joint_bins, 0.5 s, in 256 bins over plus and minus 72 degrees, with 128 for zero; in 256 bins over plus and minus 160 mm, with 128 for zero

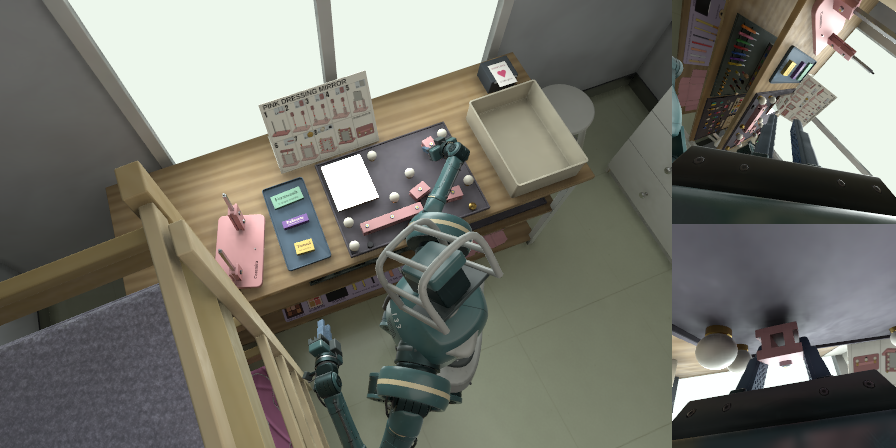R joints 8 23 102 78 25 -75 119, 120 -764 38, 49 -50 -71, 71 70 -1, 43. L joints 6 50 -26 139 70 -49 98, 335 63 222, 30 -84 -46, 59 -21 78, 20. Torso joints 422. Base. Camera 124 388 1800, 15 -39 -91, -97 -23 -6

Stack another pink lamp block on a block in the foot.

121 122 108 160 136 110 110 78 128 128 128 128 128 128 128 47 128 128 128 128
